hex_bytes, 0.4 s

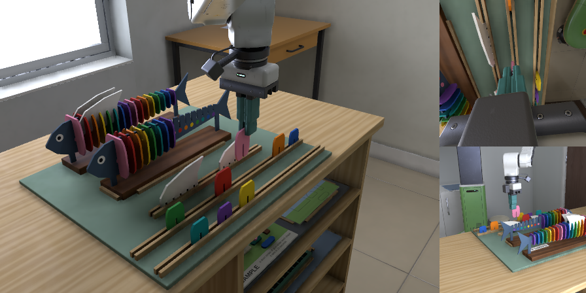R 46 336 699, -1 100 0, 81 1 -58, 3. Camera 1259, -1 48 88, 100 2 0

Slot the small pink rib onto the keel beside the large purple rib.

7D869A5477FB80E46EFFF
